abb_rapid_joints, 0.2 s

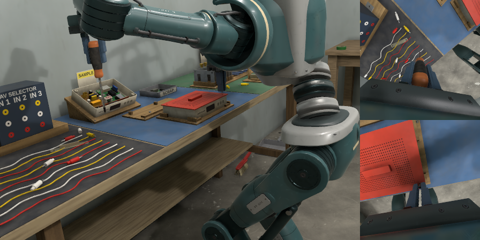R joints 101 38 -105 134 -89 78 -85, 293 -110 70, -1 0 -100, 0 -100 0, 8. L joints 125 68 -103 103 -73 108 -23, 401 360 254, -2 1 -100, -86 -51 1, 29. Torso joints 291. Base. Camera -387 975 376, 61 -73 -31, -79 -61 -8
T_ROB_R: MoveAbsJ [100.6,37.9,-105.2,134.4,-89.2,77.9,-85.1], vmax, fine, tool0;
T_ROB_R: g_MoveTo 7.9;
T_ROB_L: MoveAbsJ [124.9,68.2,-102.6,102.7,-72.5,107.7,-23.5], vmax, fine, tool0;
T_ROB_L: g_MoveTo 28.8;
Set_torso [291.0];
Set_base [0.0,0.0,0.0];

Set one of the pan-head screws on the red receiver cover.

T_ROB_R: MoveAbsJ [100.4,37.9,-105.3,134.4,-89.6,77.8,-85.0], vmax, fine, tool0;
T_ROB_R: g_MoveTo 5.1;
T_ROB_L: MoveAbsJ [125.0,68.2,-102.5,102.7,-72.5,107.7,-23.4], vmax, fine, tool0;
T_ROB_L: g_MoveTo 0.0;
Set_base [0.0,0.2,0.0];
